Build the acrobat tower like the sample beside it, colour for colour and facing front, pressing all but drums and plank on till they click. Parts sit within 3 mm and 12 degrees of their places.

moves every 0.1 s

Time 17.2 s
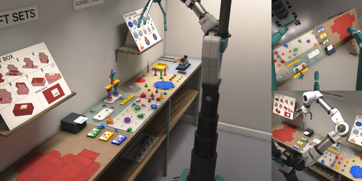C524 R520597693484594470403479486175t500404700i583548700m417548700e585561779

R490524485527496497500
R491522486526496497500e476473458
R492519488523497498500
R494515490519498499500
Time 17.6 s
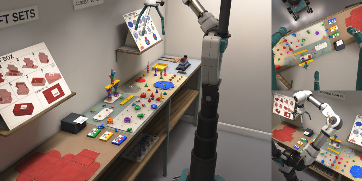C524 R517604691489599495403488478175t500404700i583548700m417548700e576553766

R496511493515498499500
R497506495
R499503498505499500500
hold
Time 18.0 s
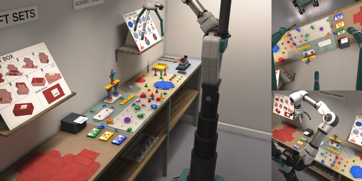C524 R516606690489599505404491475175t500404700i583548700m417548700e573549759

hold
hold
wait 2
R501501497e497506502
R501505498e492515504
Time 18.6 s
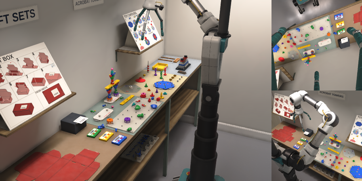C524 R516606691489599505404491475175t500404700i583548700m417548700e573549759

R500510498e487525505
R500516498e485533506
R500520499e485539505
R501525498e485544505
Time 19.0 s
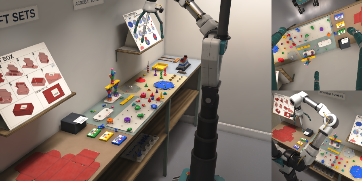C524 R516611690489599505404491475175t500404700i583548700m417548700e569558761

R501530498e485547505
R500535498e485549506
R500535499e486548505
R500535499e486547505
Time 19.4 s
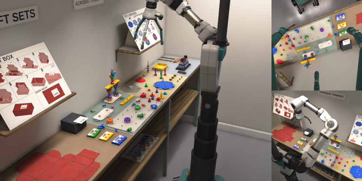C524 R516621690489599505404491475175t500404700i583548700m417548700e565572762

R500531499e488543504
R500530498e489540504
R500528498e490537503
R501527498500500499500e491536503
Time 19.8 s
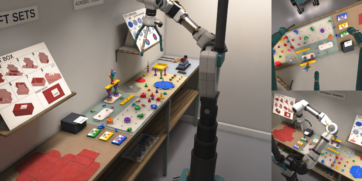C524 R516630691489599505404491475175t500404700i583548700m417548700e561584763

R501528498e490538503
R500530498e489540504
R500530499e489539504
R500529499e489538504
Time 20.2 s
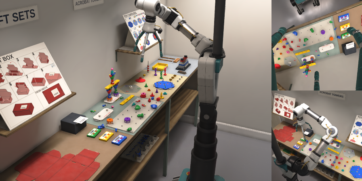C524 R516639691490599505404491475175t500404700i583548700m417548700e558595763

R500528499e489537504
R500527498e488537504
R500526499e489535503
R500527499e488537504
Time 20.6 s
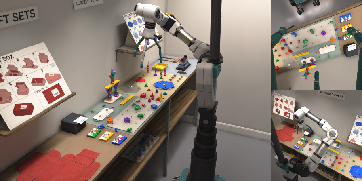C524 R515648691490599505404491475175t500404700i583548700m417548700e554606764

R501529499e487538504
R500528498e487537504
R500529498e486538504
R500529498e485539504
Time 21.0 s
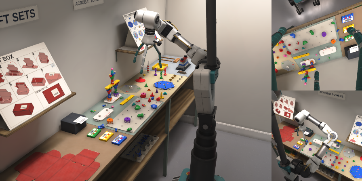C524 R515657691490599505404491475175t500404700i583548700m417548700e550617765

R500531499e483542504
R500531499e482542504
R501531499e482541504
R501529498e482539503
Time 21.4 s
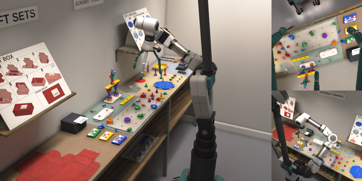C524 R515667691490599505404491475175t500404700i583548700m417548700e545629765

R501529498e482539503
R501530498e481539503
R501527499e483535504
R501527499e483534503
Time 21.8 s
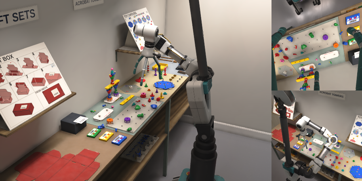C524 R515676691490599505404491475175t500404700i583548700m417548700e539640766

R501527498e484532504
R501527498e484531503
R502524498e484528502
R503520498e487525503
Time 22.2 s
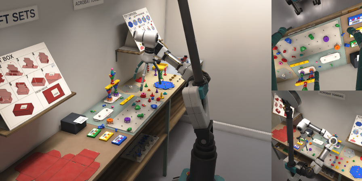C524 R515684691490599505404491475175t500404700i583548700m417548700e535649766

R503515498e490520503
R503509498e494512502
R503504498501500501500e497507502
hold
